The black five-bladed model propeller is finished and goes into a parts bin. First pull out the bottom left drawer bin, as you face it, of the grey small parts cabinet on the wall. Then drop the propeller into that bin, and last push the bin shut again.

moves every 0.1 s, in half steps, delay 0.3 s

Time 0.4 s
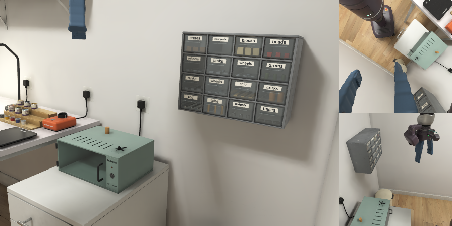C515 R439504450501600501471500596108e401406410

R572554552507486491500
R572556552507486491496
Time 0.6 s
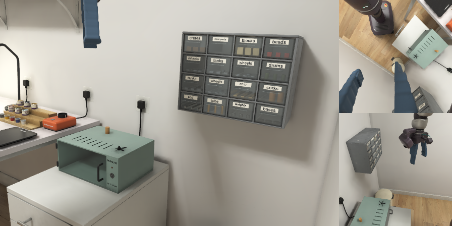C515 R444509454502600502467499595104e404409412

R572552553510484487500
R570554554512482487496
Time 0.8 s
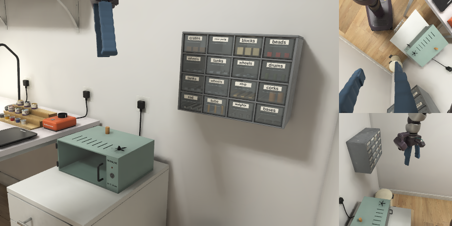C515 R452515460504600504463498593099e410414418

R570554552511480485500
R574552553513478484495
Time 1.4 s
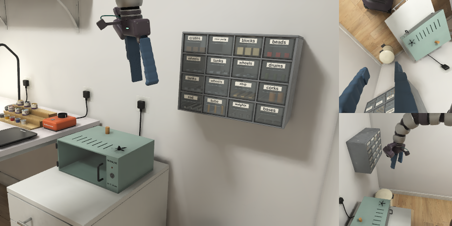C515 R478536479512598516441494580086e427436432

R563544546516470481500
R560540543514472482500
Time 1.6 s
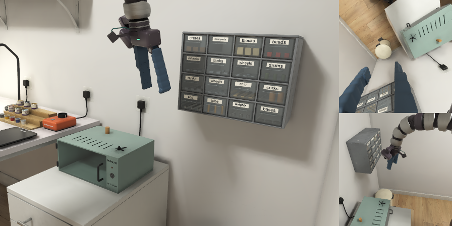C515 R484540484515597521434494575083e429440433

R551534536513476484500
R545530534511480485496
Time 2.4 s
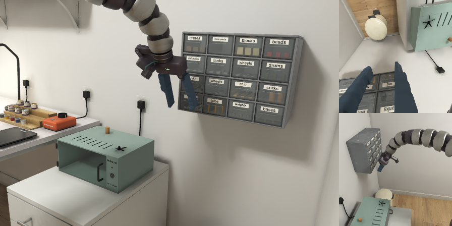C515 R505557501521588542411499546075e442467440

hold
hold
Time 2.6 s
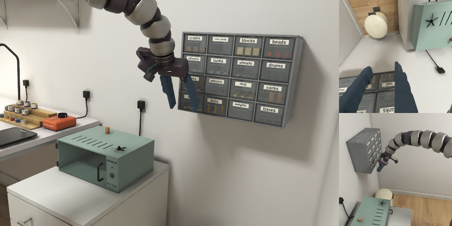C515 R506558502521588543411500545075e442468440

hold
hold
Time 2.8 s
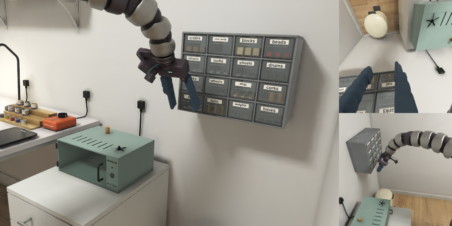C515 R506558502521588543410500544075e442468440

hold
R498492494
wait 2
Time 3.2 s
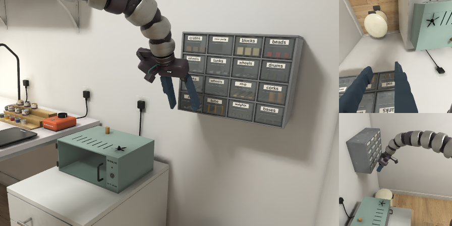C515 R506557502521588543410500544075e442468440

hold
hold
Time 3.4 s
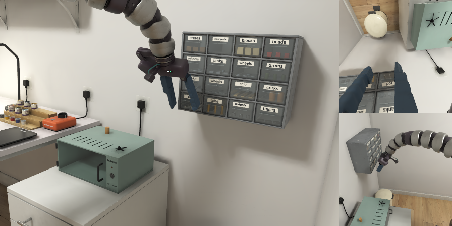C515 R506557502521588543410500544075e442467439

R505496513
R513498529e500540528
R516500535e504548533
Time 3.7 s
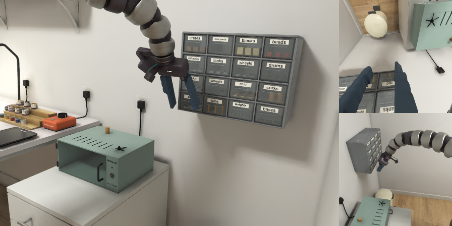C515 R506557502521588543410500544075e442467439

R512500532e506546528
R513494527503500497500e504540522
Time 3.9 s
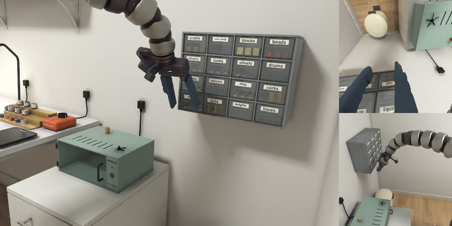C515 R507557504521588543410500545075e443471442

R511498522503498497493e507542517
R513496510502500499500e514536508
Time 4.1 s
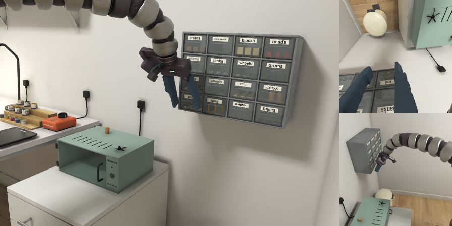C515 R509558507521588543410500544075e443474444

R513496499e515530501
hold
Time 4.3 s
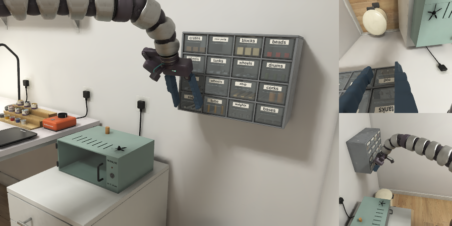C515 R511557511522587543410500544075e444480448

hold
hold
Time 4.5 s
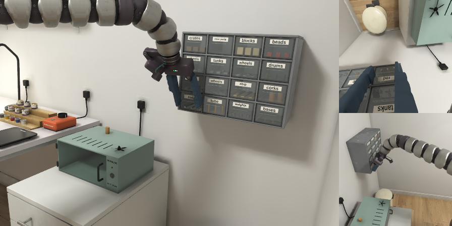C515 R512557512522587543410500544068e445482448

R499494498500500500480
hold
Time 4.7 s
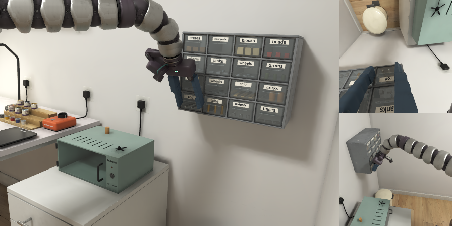C515 R513558511522587543410500544068e445484448

hold
hold
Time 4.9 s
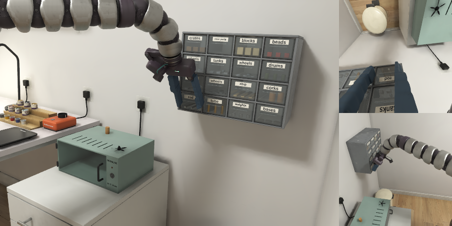C515 R513558511522587544410500544068e445483448

hold
R497498497500500500492
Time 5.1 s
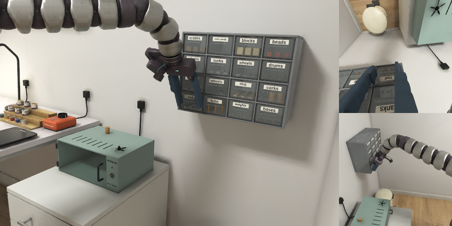C515 R513557511522587543410500544055e446484448

hold
hold
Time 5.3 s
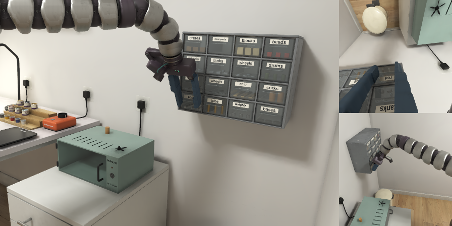C515 R513557511522587543410500544055e446484448

R488496475
R477496453
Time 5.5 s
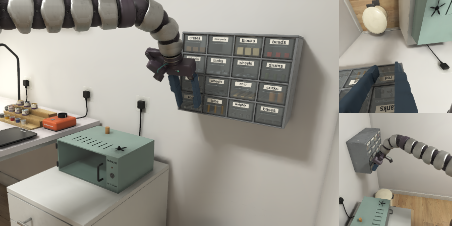C515 R513557511522587544410500544055e446484448

R467496438
R465496432
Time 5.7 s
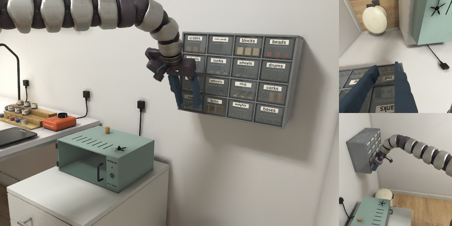C515 R513557511522587544410500544055e446484448

R464496430
R467496431
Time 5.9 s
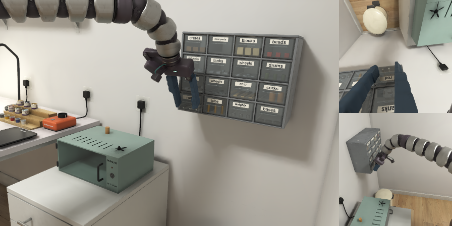C515 R511557507522587544411500545055e443476445

R470496439
R474496450
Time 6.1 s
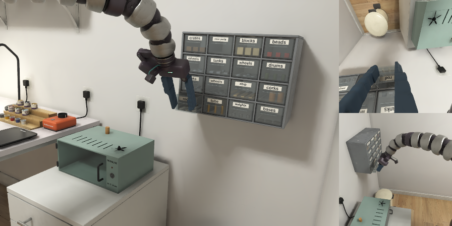C515 R506557499523587544411501545055e440465435

R480496460
R484496470
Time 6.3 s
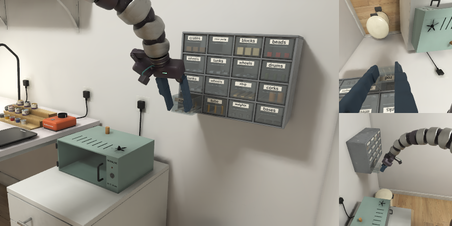C515 R503557493524587544411502545055e439463431

R492496484
R497496493501498504511
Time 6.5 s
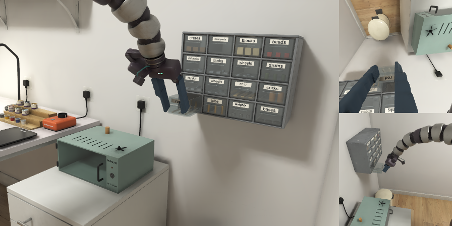C515 R499557487524587544411502545055e439458424

hold
R499498498
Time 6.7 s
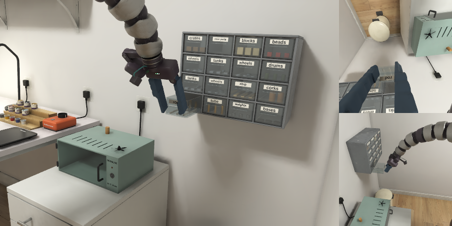C515 R498557485523587543411502545055e439458422

hold
R501496497500500500500
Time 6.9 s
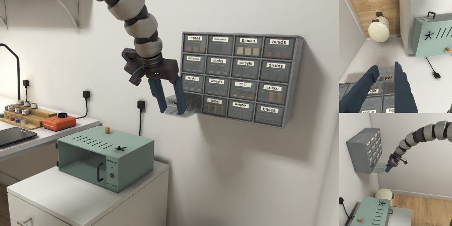C515 R498557485523587544410501545055e439457422

R501496497
hold
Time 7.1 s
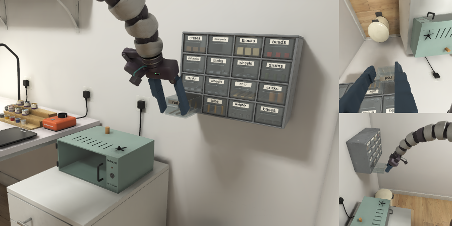C515 R498558485522587544410500544066e440458422

hold
R487496484
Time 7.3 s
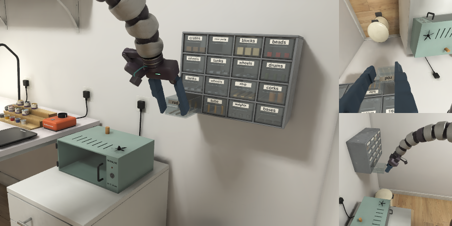C515 R498558485521587544410500544066e440458422

R473496470
R458496463499500503500
R448500466498498507500
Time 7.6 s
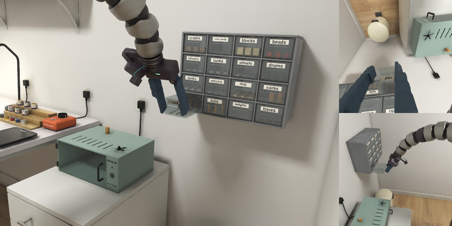C515 R498558485521587544410500544066e440458422

R435504489497498514500
R417514513491496521497
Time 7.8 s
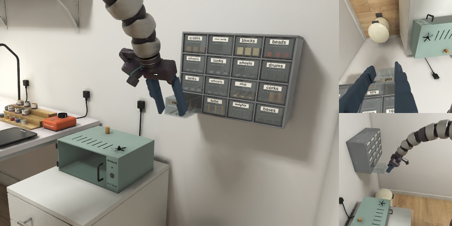C515 R495558481522587544410501544066e439456417

R411524535486492520500
R408536544486488518500
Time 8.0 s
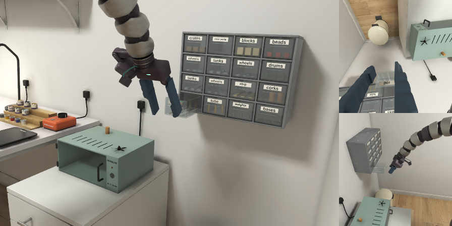C515 R488558477520588543410498544066e438452413

R410548550484486515500
R420552553484482508496
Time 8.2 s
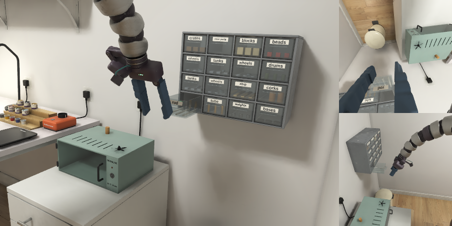C515 R481559479514590541410494543063e437452416

R427558554484478504500
R433562554486476501500
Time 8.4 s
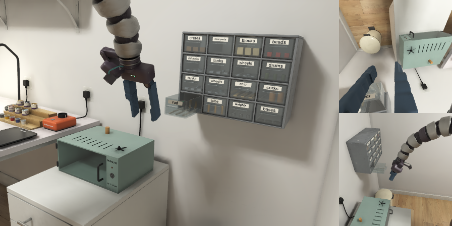C515 R469565485504594535408490539063e434454428

R443560557488476496500
R450558554491476493497
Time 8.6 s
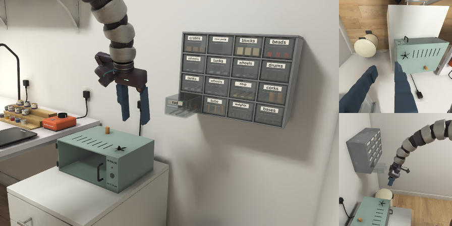C515 R460572491500596529406490532059e431459439

R458550546495476493500
R468540540497478493500
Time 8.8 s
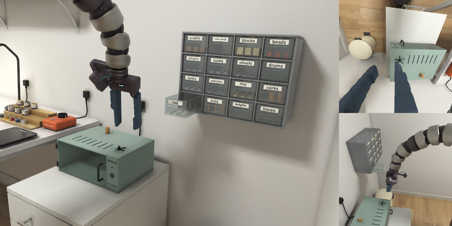C515 R455577496497597524404491526059e429461444

R480530531499482492500
R490520523500486494500
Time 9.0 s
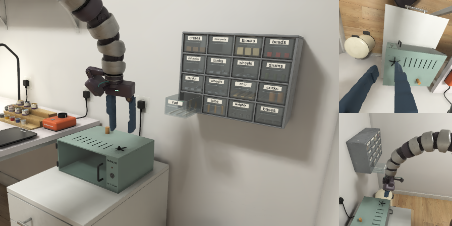C515 R448586504497598519401495515056e423469457

R494512513500488496500
R496508506500492496500
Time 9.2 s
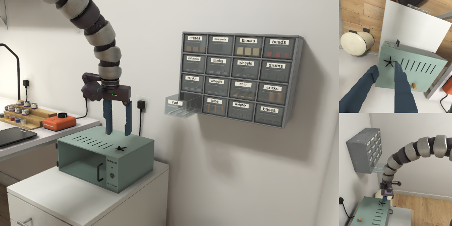C515 R446590508498598517400497508056e421472460

R496502501
hold
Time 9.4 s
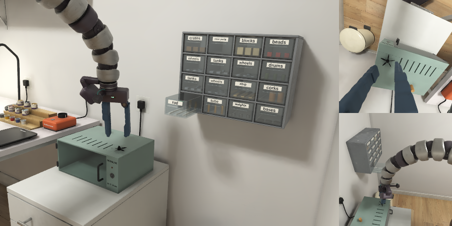C515 R445592511500599517400499503056e419474464

hold
R500520504502500499500
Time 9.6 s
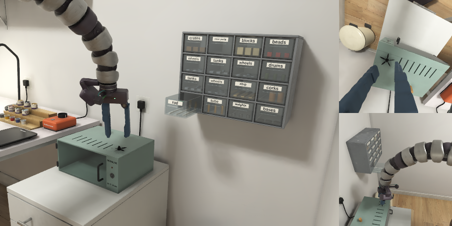C515 R444593512500599516400501499056e419475465

R501544513
R499550513502502499500
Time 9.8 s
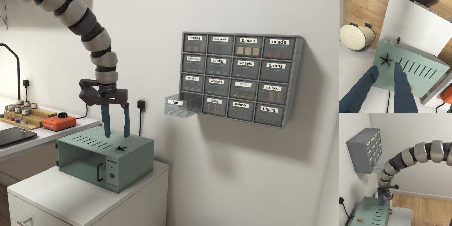C515 R444594512501599517400501499056e418475465

R501538508
R500530500
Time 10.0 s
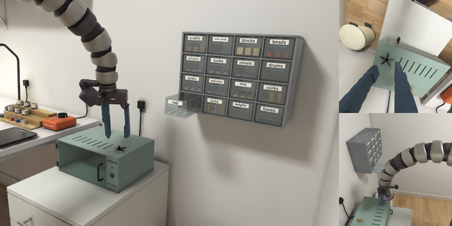C515 R444595512501599517400501499056e418477466

R499524498
R499510498
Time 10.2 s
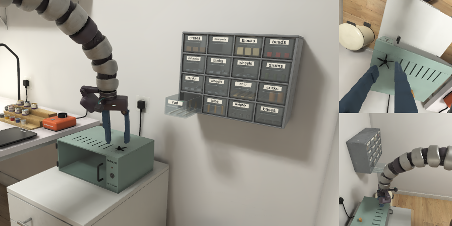C515 R444603514501599517400501500056e418485468

R499504498502500499477
hold
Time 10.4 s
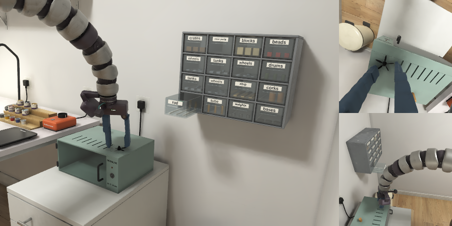C515 R444607515501599517400501500056e418487469

hold
hold
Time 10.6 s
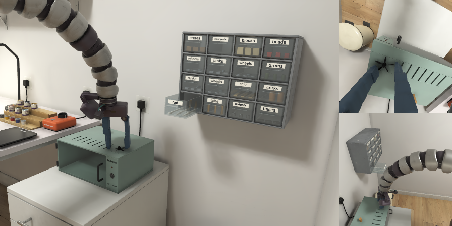C515 R444607515501598517400501500056e418487469

hold
hold
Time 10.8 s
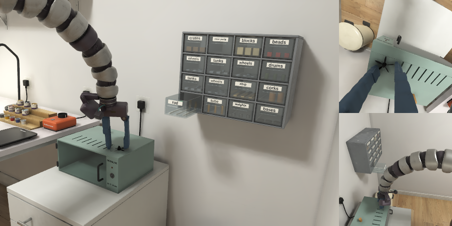C515 R444607515501598518400501500038e418487469

R499474498
R499444498
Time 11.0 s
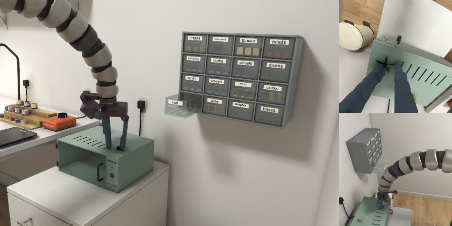C515 R444607515501598518400501500036e418487469

R509416495499492498500
R518410486499484496500
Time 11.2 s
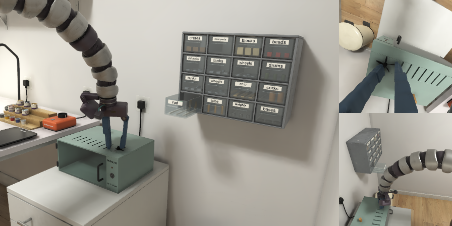C515 R444605514502598518400502500036e418485468

R530414482500476494500
R538424477498470490500
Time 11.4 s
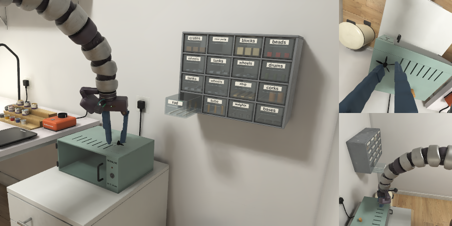C515 R445597514503598519400503498036e418478466

R546424474499466487500
R548420475501466487500
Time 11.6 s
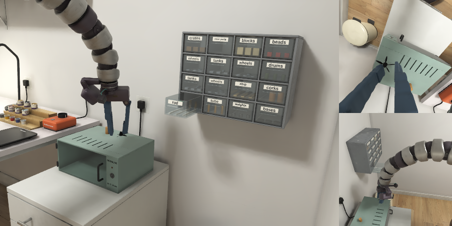C515 R448589513503598519400505492036e419474465

R547422473499466487500
R546424476499466486500
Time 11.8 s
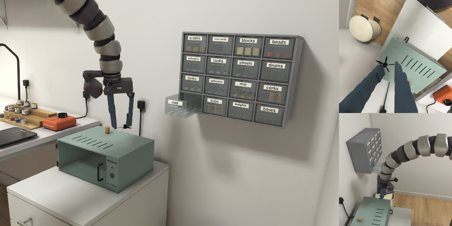C515 R452581510505598519403509480036e420468461

R546422476499466486500
R546424474499466487500
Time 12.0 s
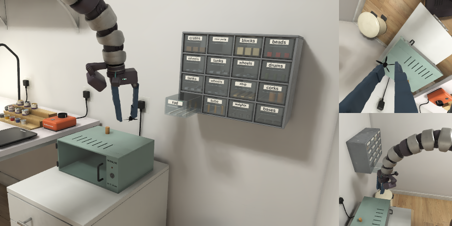C515 R459571507508597521408516464036e423459455

R546424476501466487500
R546422476501466487500
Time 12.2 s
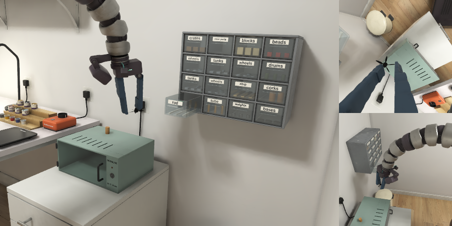C515 R464563504511597522415521452036e423453451

R544422474499466486500
R544428474499468486500
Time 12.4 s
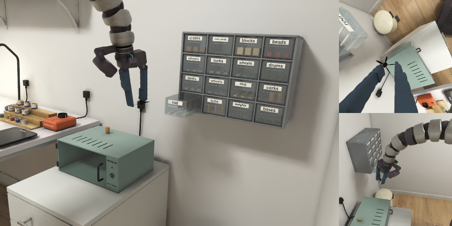C515 R469555502513596524423525441036e425449446

R550430474501468487500
R557436476502472489500
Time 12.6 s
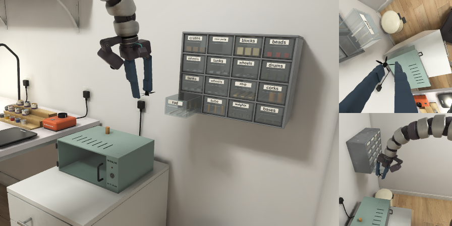C515 R474546499514595526433529432036e426444442

R567458478501480491500e526518490
R574480482500488494500
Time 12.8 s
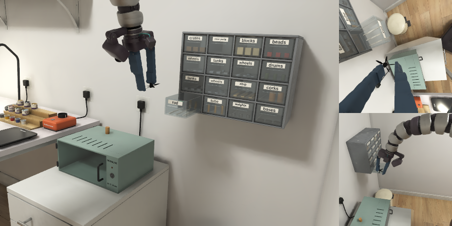C515 R478541497516595528441531426036e426443440

R574500482499496496500
R568506487
